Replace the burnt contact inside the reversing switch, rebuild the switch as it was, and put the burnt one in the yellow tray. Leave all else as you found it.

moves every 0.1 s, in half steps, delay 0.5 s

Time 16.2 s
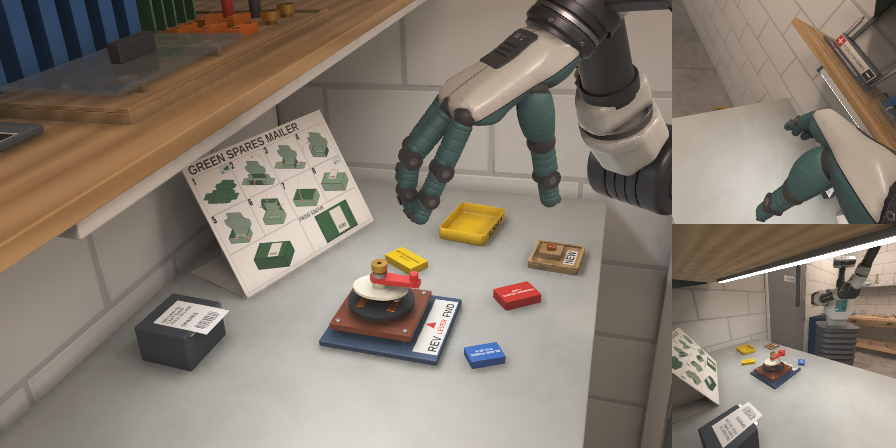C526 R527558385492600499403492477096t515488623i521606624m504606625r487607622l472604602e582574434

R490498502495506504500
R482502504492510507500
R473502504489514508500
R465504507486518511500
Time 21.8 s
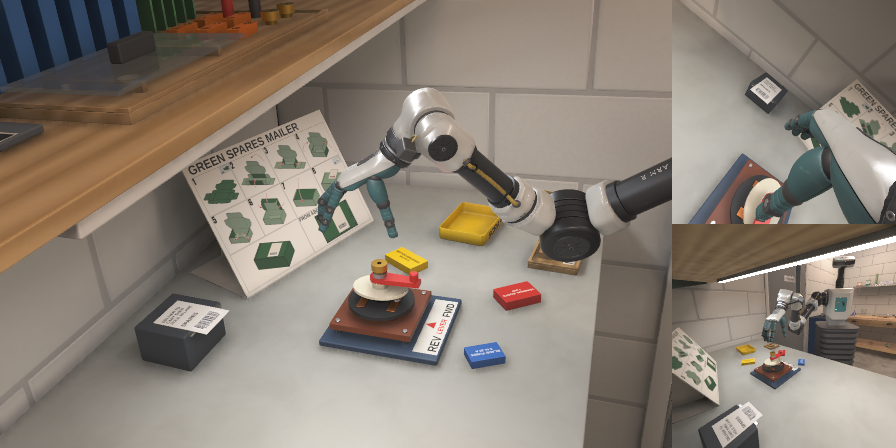C526 R503629519495600496405496532096t515488623i521606624m504607625r488607621l472604602e589634514

R510494507504506497500
R505496503
hold
R503496499500500500500
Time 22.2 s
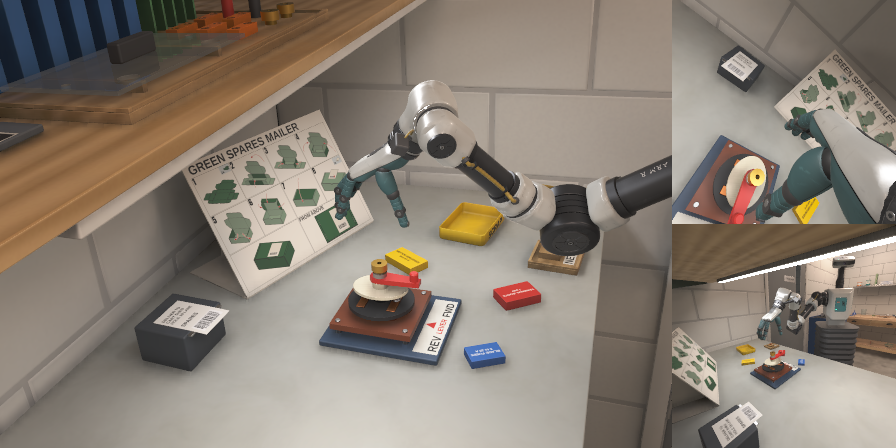C526 R507629525499600499411500545096t515488623i521606624m504607625r488607621l472604602e590633517

hold
hold
hold
R504496497
R505494496
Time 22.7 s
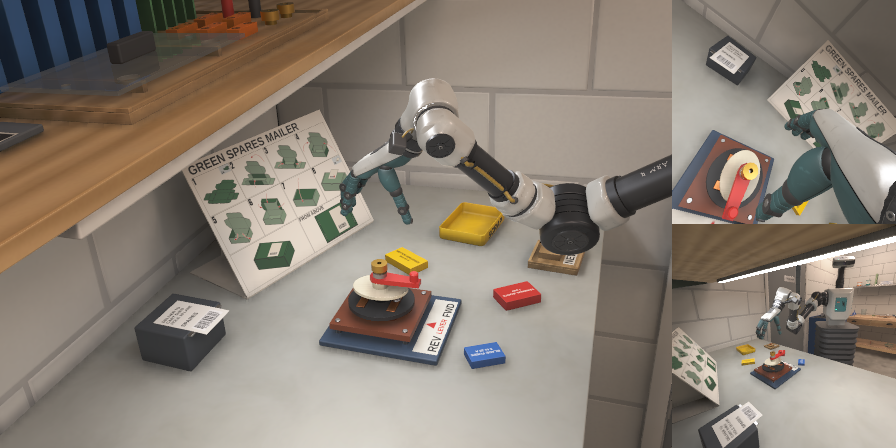C526 R508629527500600500412500547096t515488623i521606624m504607625r488607621l472604602e590633517

R505492496
hold
hold
hold
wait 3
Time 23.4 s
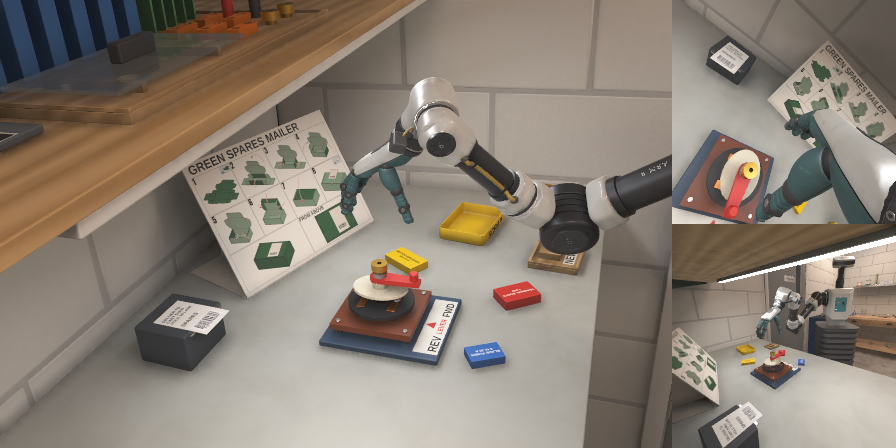C526 R509628526500600500412500547096t515488623i521606624m504607625r488607621l472604602e590633517

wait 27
Ri501499500r500497501
Ri502499500m501500500r499479500l501490505
Ri502500500m502500500r501443483l504460505
Ri502501500r502440457l507438483
Rr502462452l506450456
Rm501500500r501489468l503478457
Rl500499478
Rl500501494
Rr501500498l501500498
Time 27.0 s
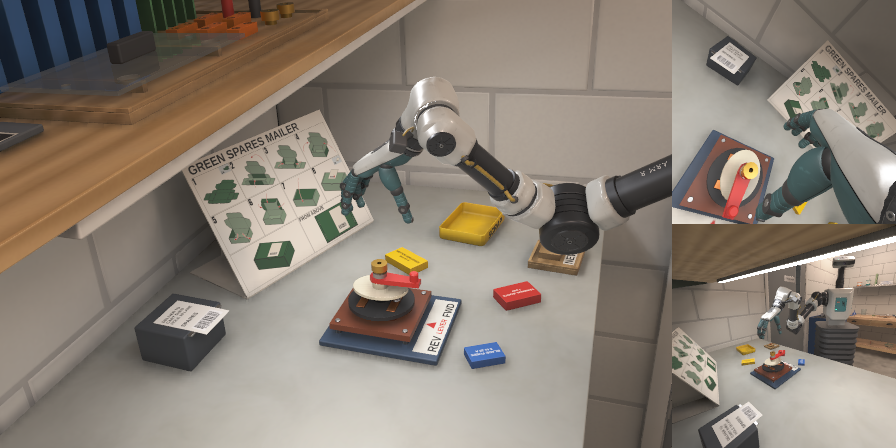C526 R509628526500600500412500547096t515488623i523606624m505607625r489550602l476560605e590633517

R504500497t500507501i500490501m500493500r500501496l500500497
R502514496500504500500t500512501i500484501m500488500r500501496
R502532496500510500500t500514501i500486501m500488500
R502554496500514500500t500512500i500488500m500488500
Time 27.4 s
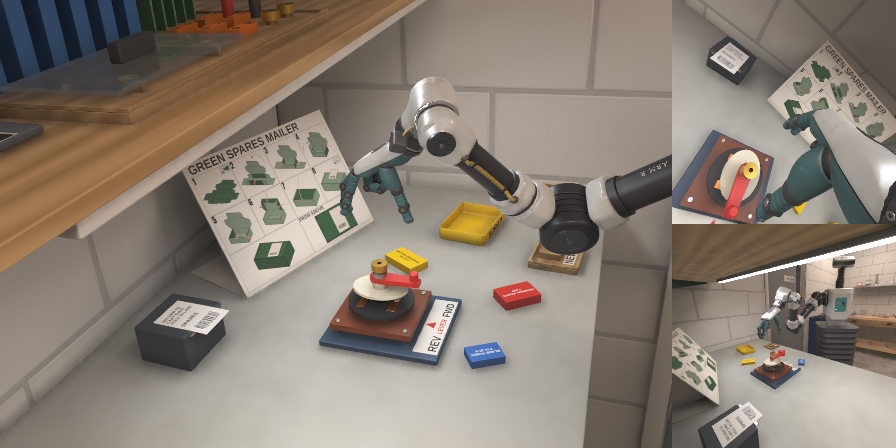C526 R509628526500600500412500547096t515488623i524606624m506607625r490539570l479538563e590633517

R502566496499516502500t500513500i500488500m500488500
R504566497499514502500t500513500i500489500m500488500
R504552497502510501500t500510500i500495500m500489500
R503528499t500503500i500496500m500495500
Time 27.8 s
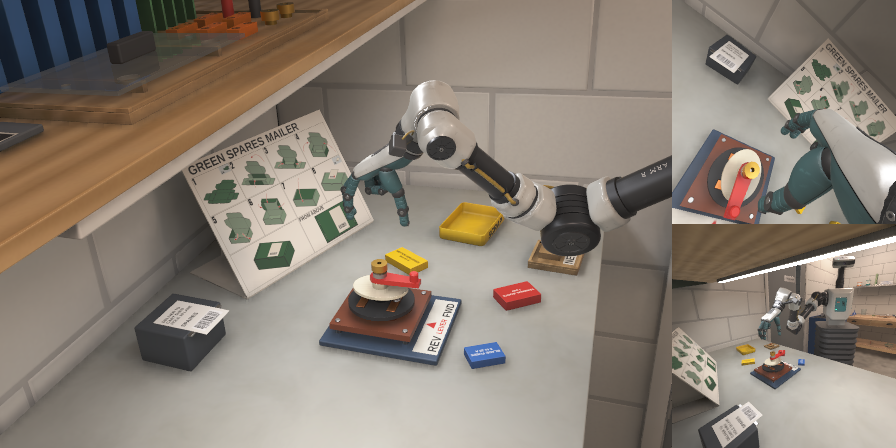C526 R509632526501600500413500550079t515499624i524591625m506595625r490540566l478539560e591635516

R501506498500502500500t500502500m500496500
Rt500506499i500495499m500497499l501501499
Rt501524495i499488498m500488497r500500498l501501498
R504500497t500508499i500496499m500496499r500500499l500500499
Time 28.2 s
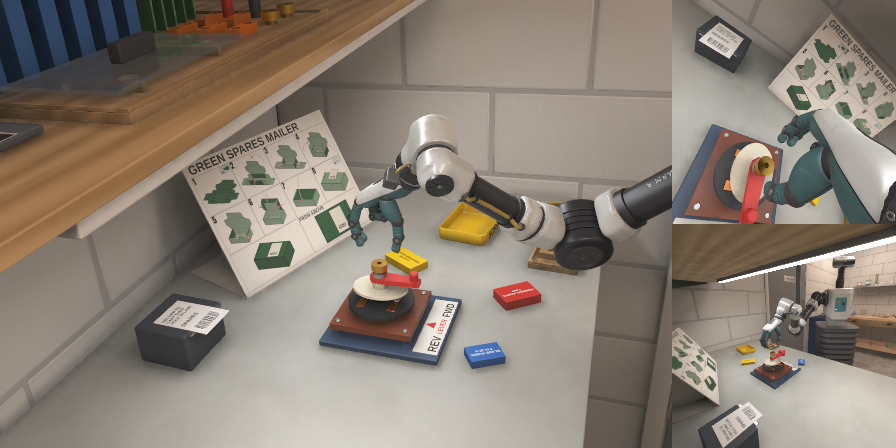C526 R509646526500600500419500558048t515515624i524578626m506579625r490540566l478539560e596641514

R504516497t500493501i500505501m500503501r500500501l500500501
R505530496
R504532497
R503524499
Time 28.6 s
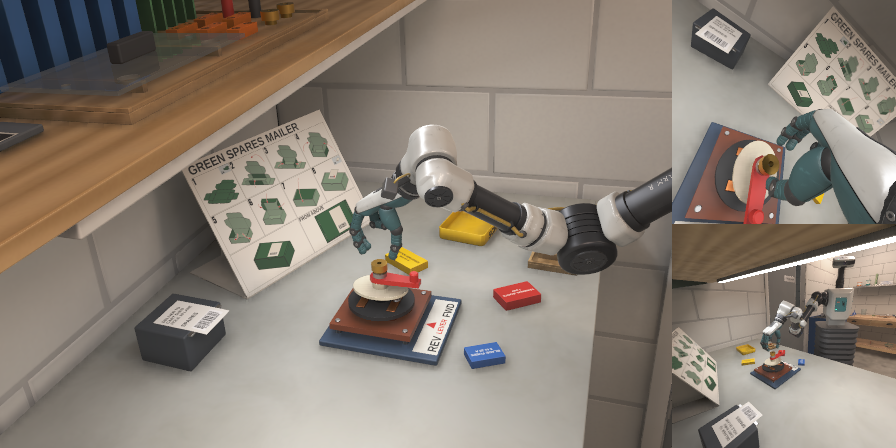C526 R508646526500600500419500559033t515524623i523571625m506573624r490540565l479539559e596642514

R503512499
hold
hold
Rt500501500i500498500m500499500
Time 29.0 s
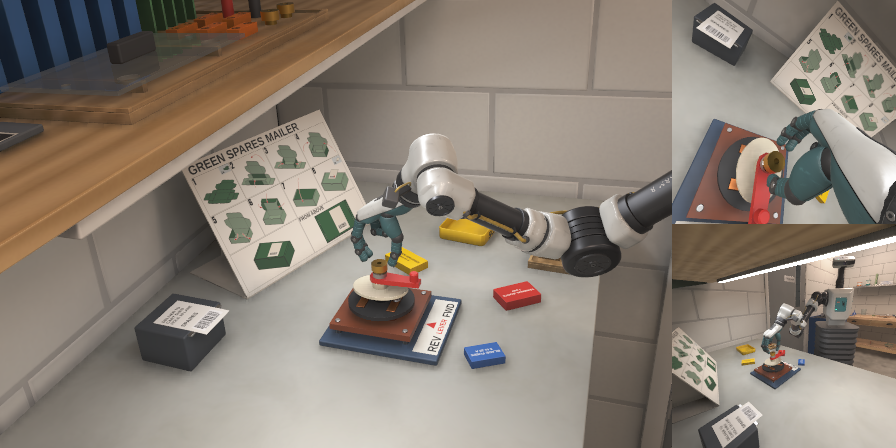C526 R509653526500600500419500559043t515518624i523576626m506576625r490540566l479539560e598644514

Rt500505500i500495500m500496500
Ri500495500m500496500
Rt500504500i500495500m500496500
Rt500503500i500495500m500496500
Rt500503500i500494500m500496500
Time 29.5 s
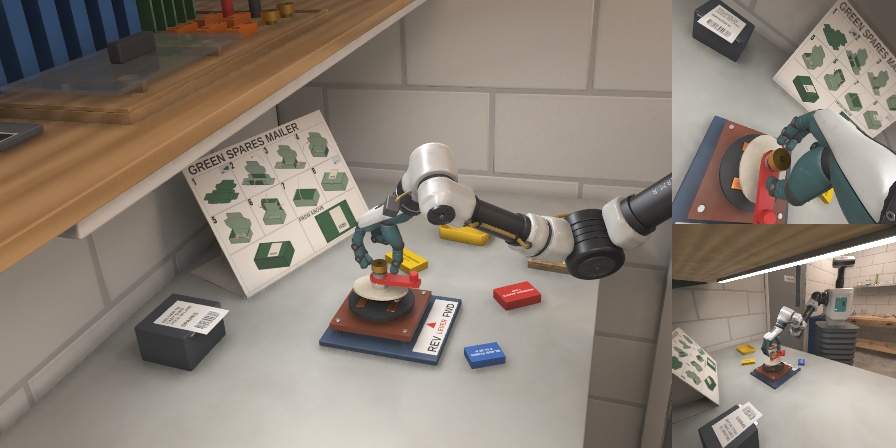C526 R509654526500600500419500559042t515518624i523575626m506576625r490540566l479539560e599645514

Rt500503500i500494500m500496500
Rt500504500i500499499m500496500
Ri500500499m500496500
Rt499504500m500496500
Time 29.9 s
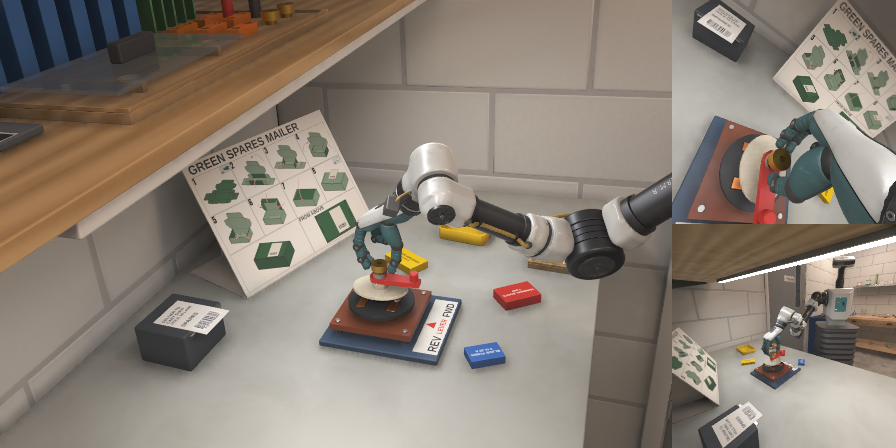C526 R509654526500600500419500559032t515523624i523569626m506571625r490540566l479539560e599645514

Rt500505499i500496500m500498499r500500499l500500499
Rt501518495i499490498m500492497r500500497l500500498
Rt503529489i498484495m499486494l501500497
R502496496500488500500t503531487i497484494m499484493r500500497
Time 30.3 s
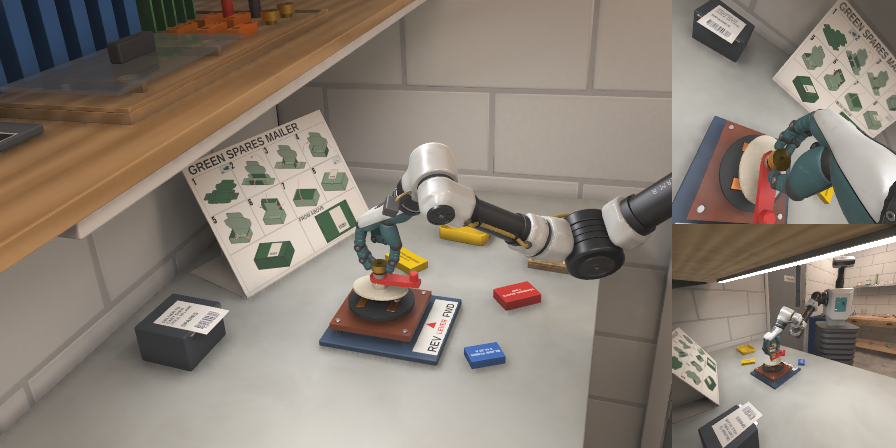C526 R509654526500600500419500559025t516527624i524567625m506566625r490540566l479539560e599644514

R501496498502472501500t502524492i498487496m499487495r500500497l501501497
R503496499502458501500t502522493i498488497r500500497
R503496499500450500500t501524491i499487496r500500497l500500498
R501496498500444500500t499527490i498485496m500487495r500500497l500500498
R501496498499440502500t497530488i498483494m501486494l500500498
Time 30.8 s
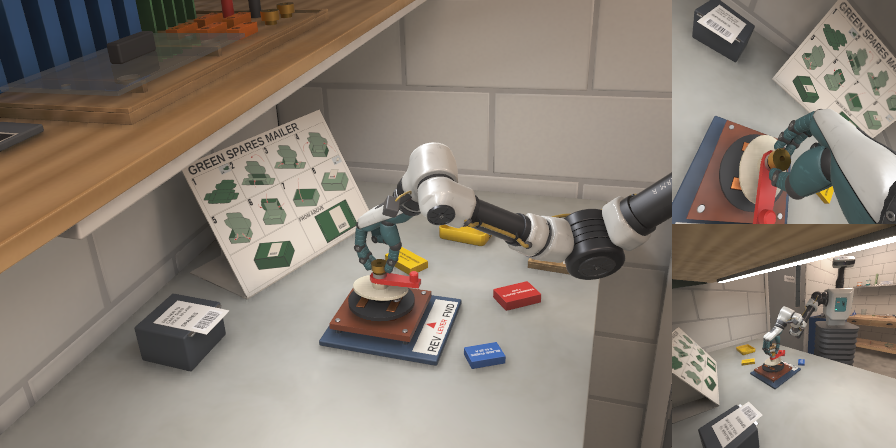C526 R509654526500600500419500558021t516529624i524565625m506565625r490540564l479539557e600644514

R502496496499438502500t495531487i497482494r500501498l500501498
R502496496498436499500t492531487r500501498l500501498
R503496495498434499500
R503496495500430500500
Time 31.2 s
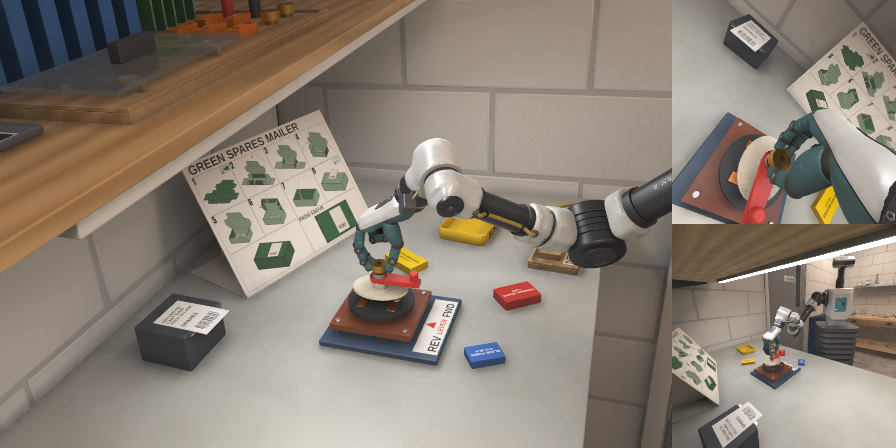C526 R509654526500600501405500531019t520530624i524565625m505563625r490540560l479540554e604641525

R502496496499428502500t492530487r500501499l500501499
R501496498499428502500t496527489i499486495m499486494
R500496500499446502500t499531487i498485495m499484493r499502499
R500496500500474500500t501531487i498486495
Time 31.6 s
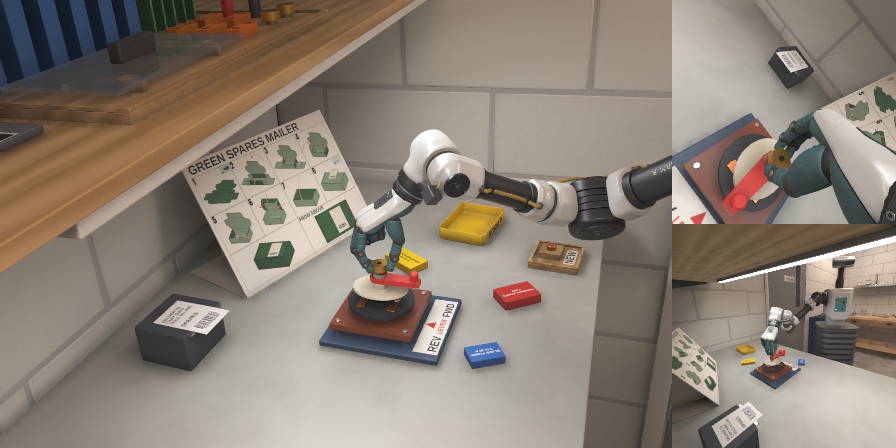C526 R509654526500600500402500482019t522530624i523565626m506563625r490541557l478541552e607634536

hold
hold
Rt501523492i498491497m499488495
Rt500507498i499497499m500496499
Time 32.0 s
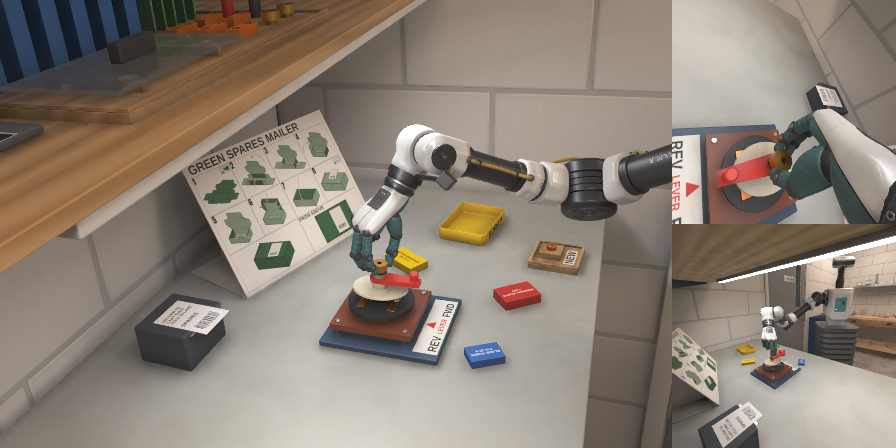C526 R509654525499600500419499442020t514529624i524562625m506565625r490542556l478542551e603629537

Rt500499500i500501500m500501500
Rt500497500i500503500m500503500
Rt500495500i500506500m500505500
Rt500489500i500512500m500511500r500499502l500500503
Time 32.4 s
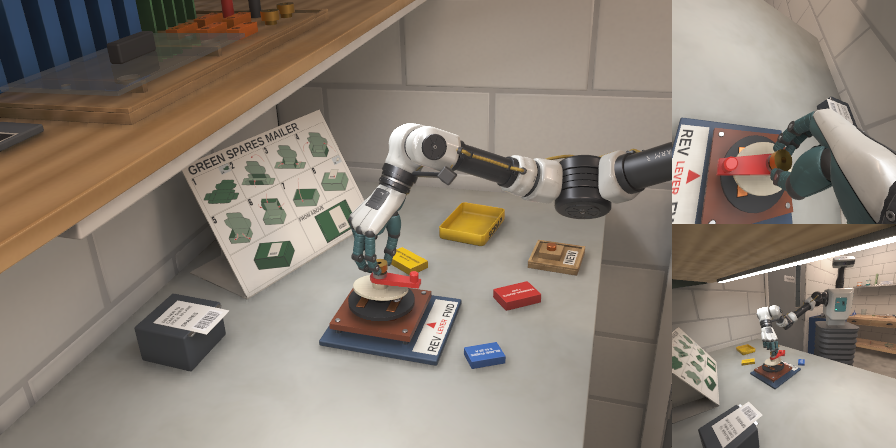C526 R509654526499600500423499436020t514529624i524563625m506565625r490543556l478542551e602628537

Rt501491500i499510500m500507500r500498506l500499504
Rt501496500i499505500r500499504l501497506
Rl501499503
Rr501498503
Rr501498504l500500502
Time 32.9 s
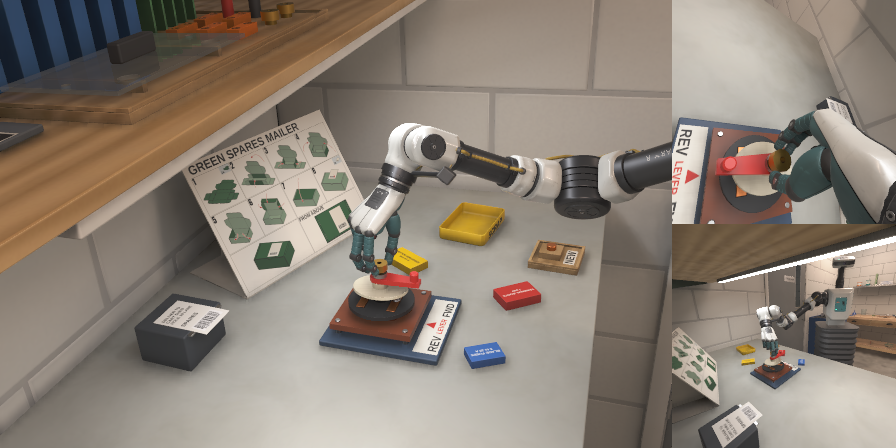C526 R508654526500600500422500437034t514522624i524570625m506572625r490542556l478542551e602628537

Rr500499503
R498496499r500500502
R488494501r500501502l501499502
R475492501l501500501
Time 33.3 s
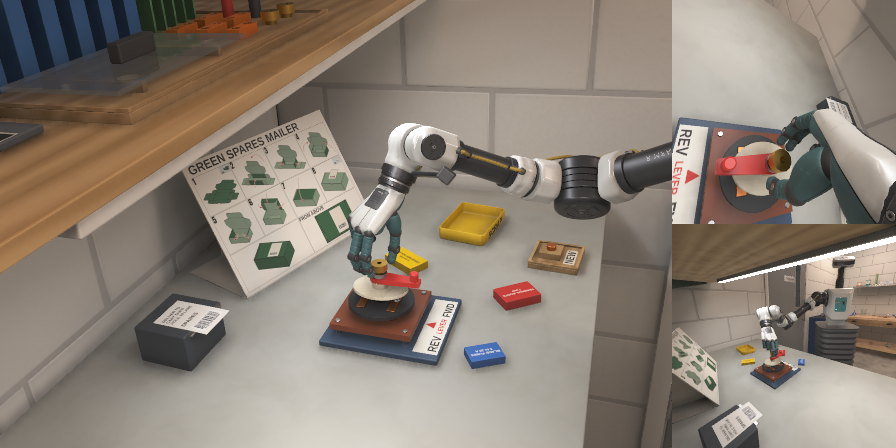C526 R508654526500600500422500437043t515518624i524575625m506576625r490540562l478541556e602628537

R465494493l500499501
R464496486
R471496478
R479494471t501505500
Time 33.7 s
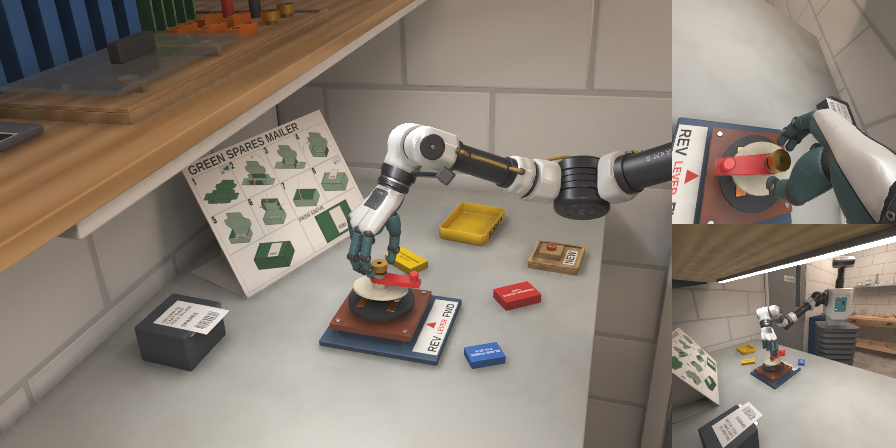C526 R507653526500600500422500437043t515518624i524575625m506576625r490540566l479539559e601628535

R493496465t503507500
R506496463t505508500
R522496466t509507500
R534496477t512503501
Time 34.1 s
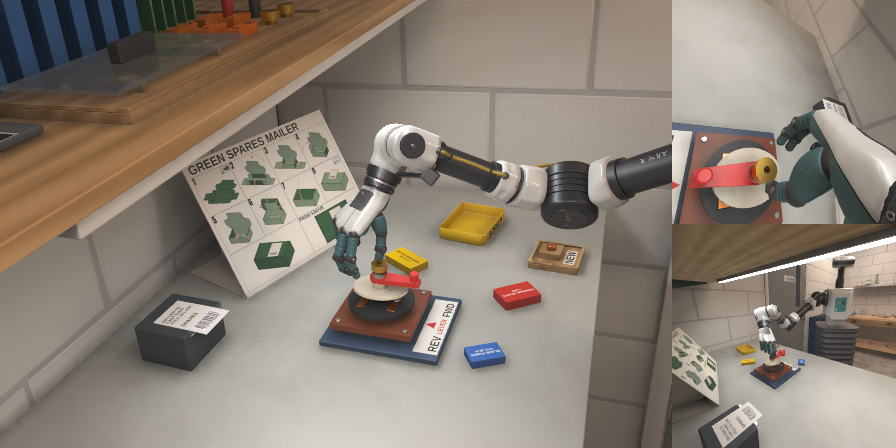C526 R500653525500600500422500437048t513513624i524575625m506576625r490540566l478539560e592628527

R540498496t511498501
R537500512t507494501
R526500524t503492501
R511498531t499493501
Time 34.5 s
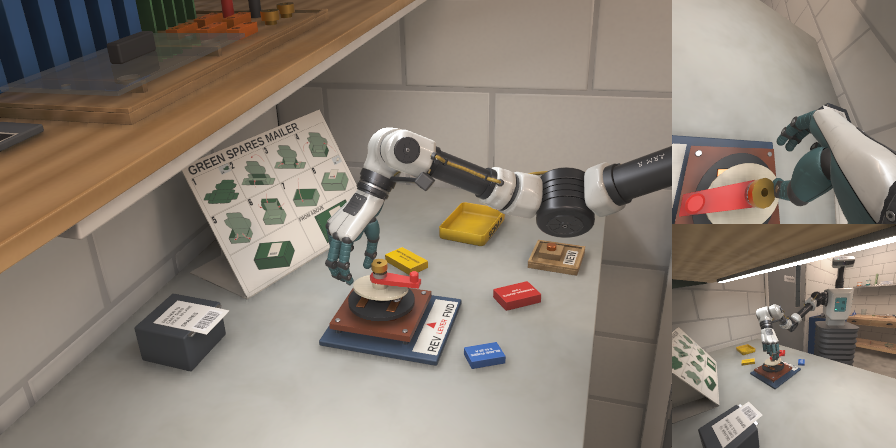C526 R500653518499600500423500436035t512525623i524575625m506576625r490540566l478539560e592630524

R496498529t496494501
R484496526t494496500
R474496516t491499500
R470496502t490503499
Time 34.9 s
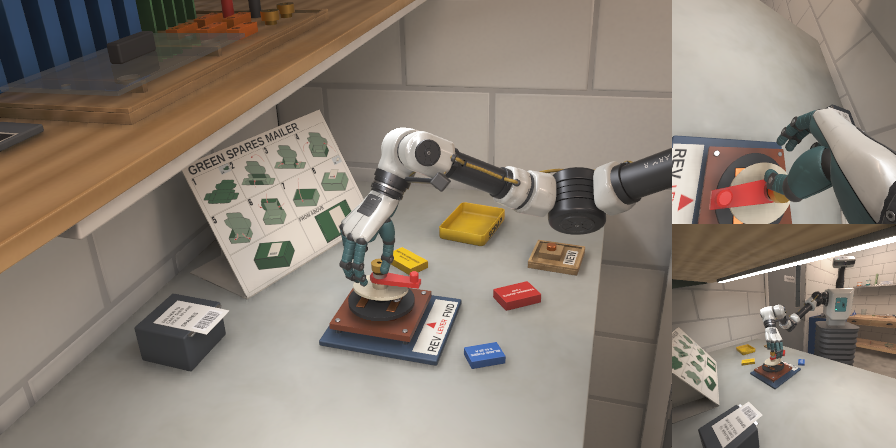C526 R506653519500600500423500437038t522523624i524575625m506576625r490540566l478539560e598631531

R472496485t492506499
R478494473t496508499
R491494464t500509499
R508494463t503507500
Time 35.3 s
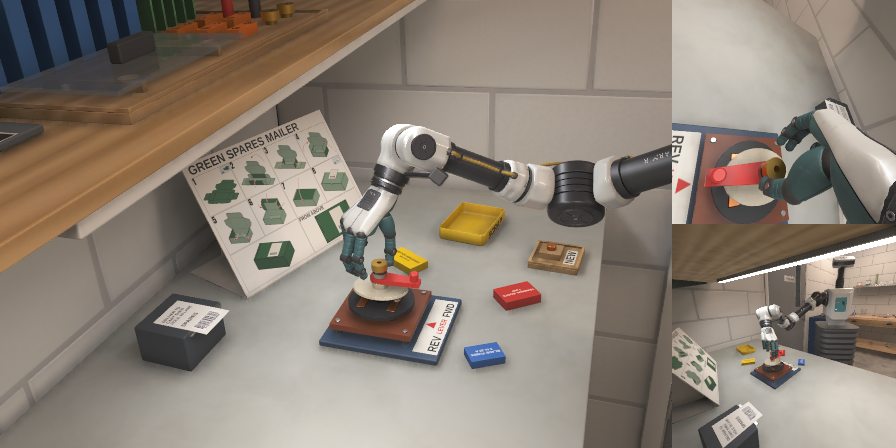C526 R503653525500600500422500437050t518511625i524575625m506576625r490540566l478539560e596628530

R523494469t506506500
R533496479t509502501
R539498495t510497501
R536500509t508493502
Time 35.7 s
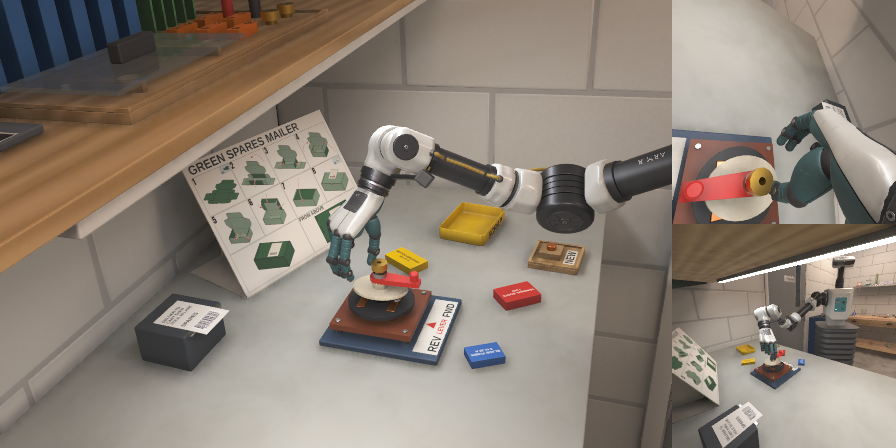C526 R499653522500600500422500437044t508516624i524575625m506576625r490540566l478539560e591628525

R526500524t505490502
R514500534t501488502
R498500535t497488501
R485500528t493490501
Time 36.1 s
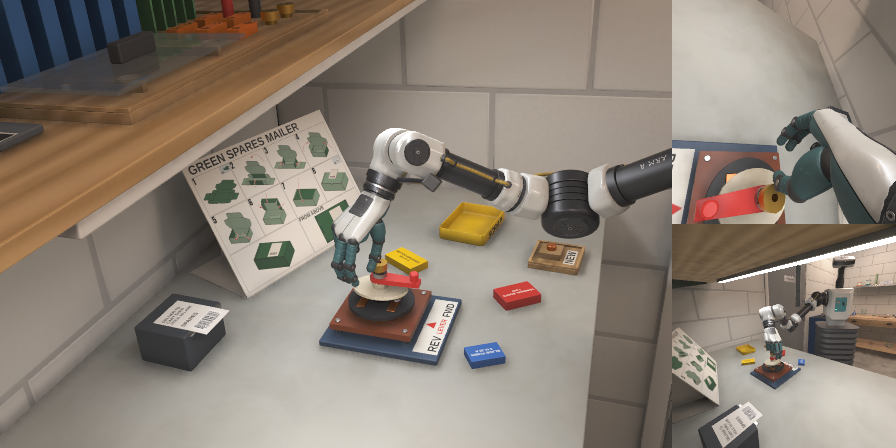C526 R503652517499600500423500437032t514528623i524575625m506576625r490540566l478539560e595631527

R474496516t490495500
R468496501t491500500
R472496484t494503499
R482494473t497505499
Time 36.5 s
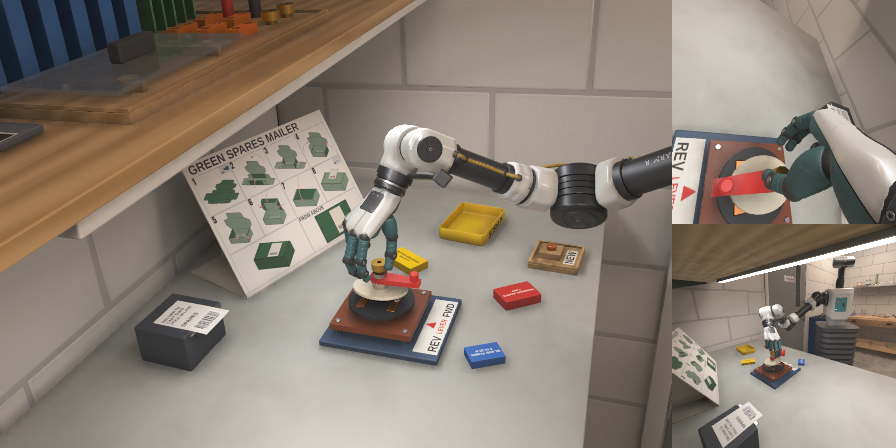C526 R506653523500600500422500437043t524517625i524575625m506576625r490540566l478539560e598629532

R497494467t500506500
R508494466t504508500
R523494469t508508500
R532496476t512506501
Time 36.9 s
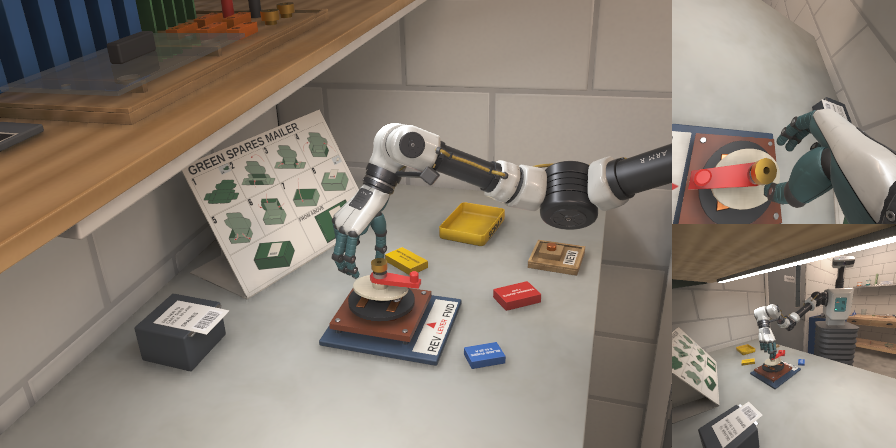C526 R500653524500600500422500437049t512511625i524575625m506576625r490540566l478539560e592628527

R540498492t515499501
R538500509t512493502
R527500527t508491502
R514500534t502490502
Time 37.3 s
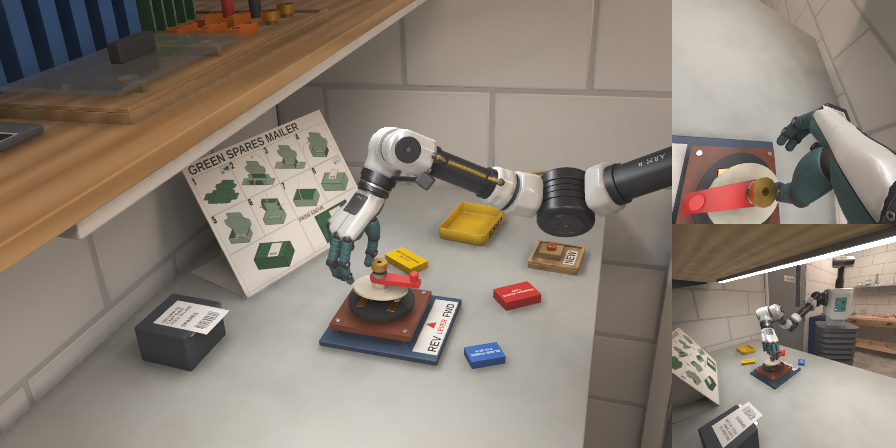C526 R500653518499600500423499436036t506525622i524575625m506576625r490540566l478539560e592630525

R496500534t498491501
R484498526t495494500
R473496513t493497500
R470496505t491501500
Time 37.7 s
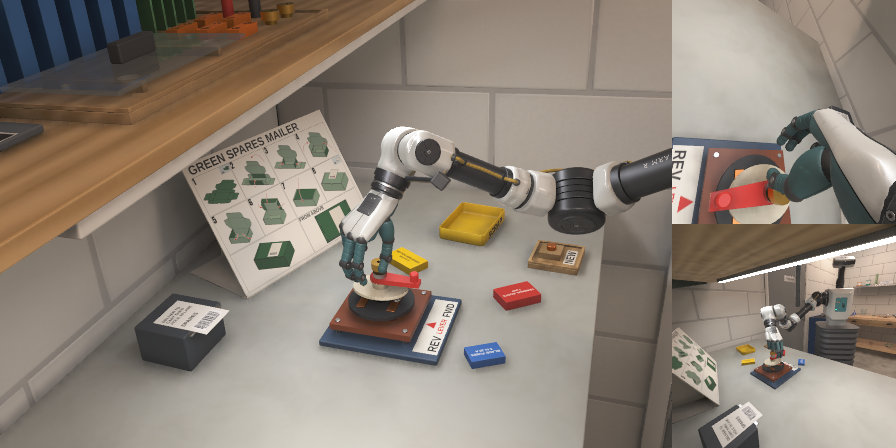C526 R506652520499600500423500437038t523522624i524575625m506576625r490540566l478539560e598631531

R475496510t491506500
R486496518t494509499
R513496518t498507499
R538496509t501503500
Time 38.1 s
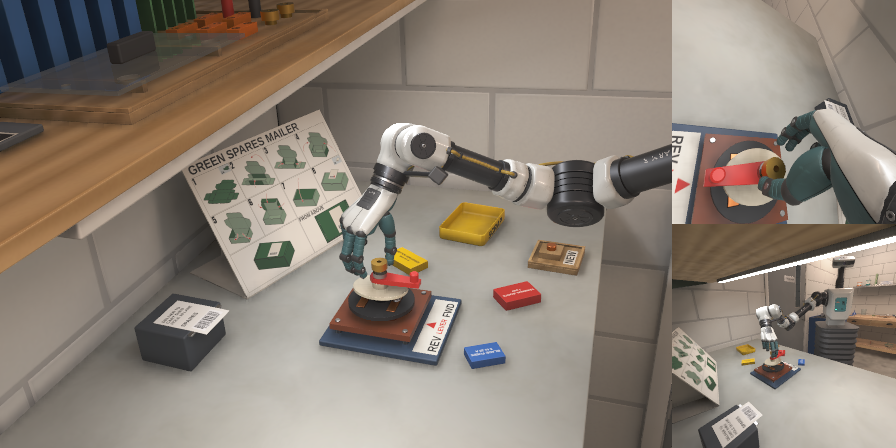C526 R504653525500600500422500437050t522511625i524575625m506576625r490540566l478539560e596628530

R549498492t502501500
R544500480
R527500482
hold
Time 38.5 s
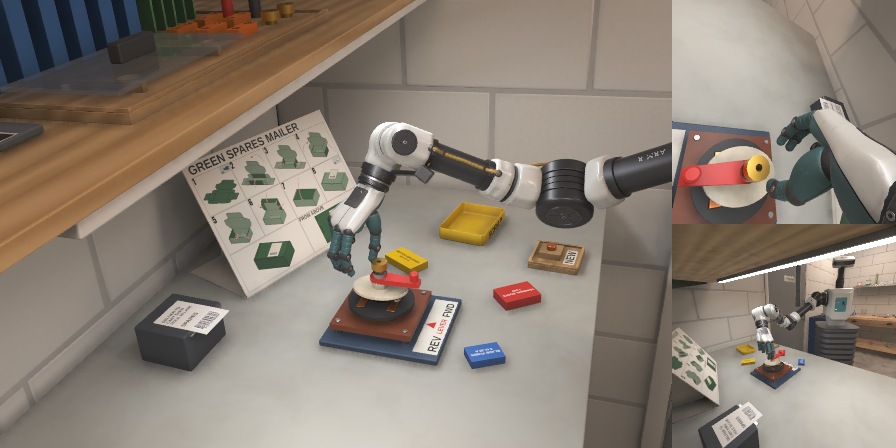C526 R500653528500600500422500437043t513517624i524575625m506576625r490540566l478539560e593626529

hold
hold
hold
R501494498
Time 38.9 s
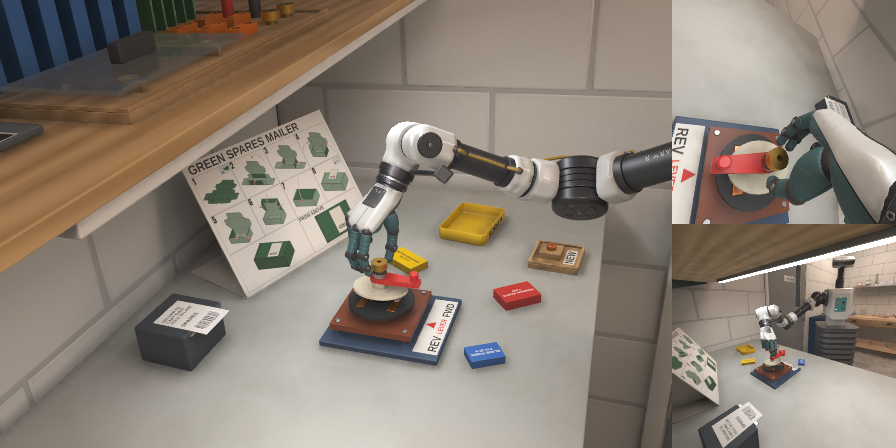C526 R509653526499600500422500437042t515519624i524575625m506576625r490540566l478539560e602628536

R491492500
R478490500
R469492495
R465494489500502500500
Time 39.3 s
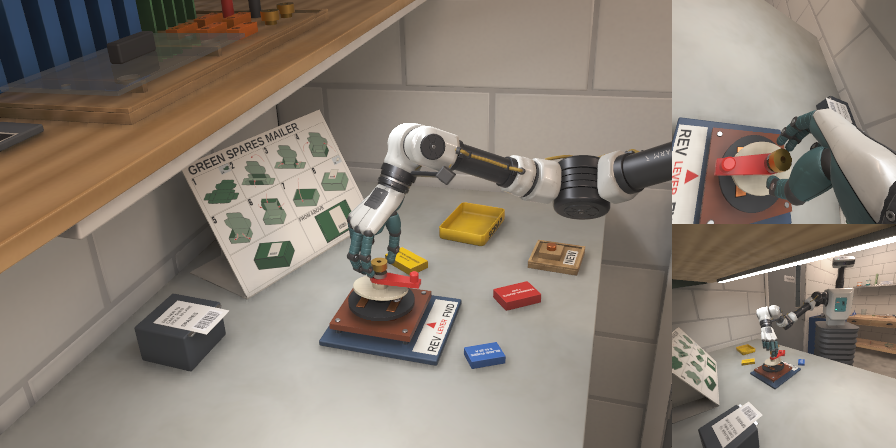C526 R508654526500600500422500437042t515519624i524575625m506576625r490540566l478539560e602628537

R466494483500518500500
R473494479500536500500
R485496477500544500500t502506500
R499496472499548502500t505507500
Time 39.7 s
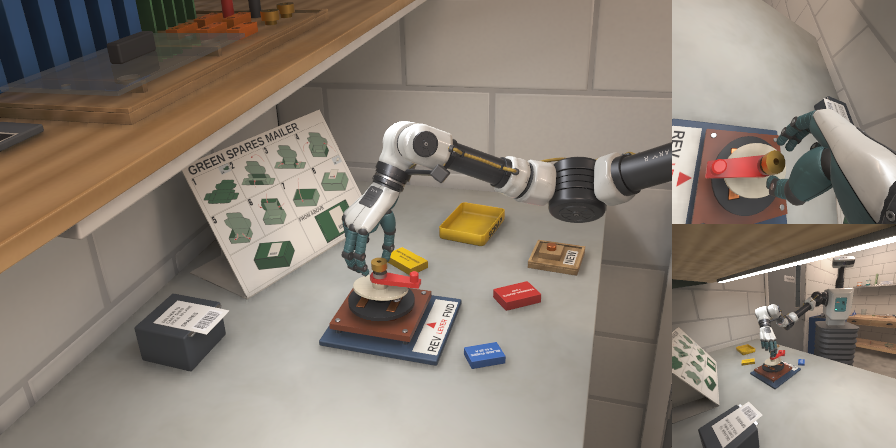C526 R504653526500600500422500437043t515518624i524575625m506576625r490540566l478539560e597628532

R515496476500548500500t509507500
R529496483500548500500t514503501
R536500500500548500500t513495502
R537502519500548500500t508490502
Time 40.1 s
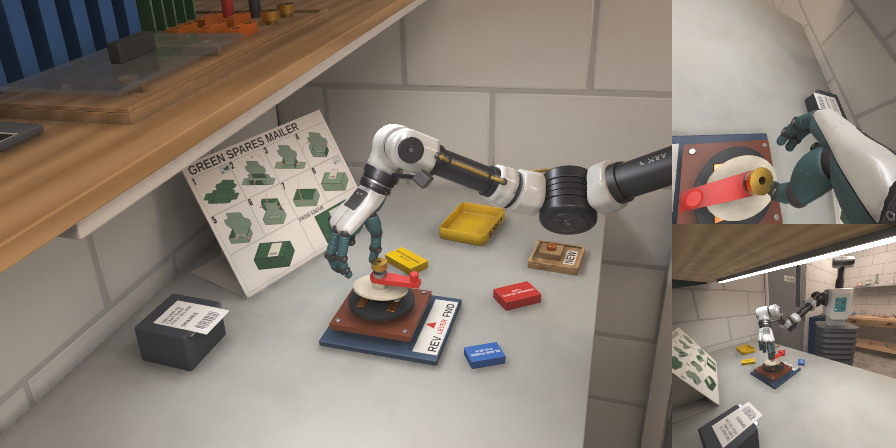C526 R498652523500600500410500457044t506516624i524575625m506576625r490540566l478539560e593630525

R528500537500550500500t503489502
R516500544500548500500t498490501
R500498543500548500500t494494500
R490496537501546498500t493499500
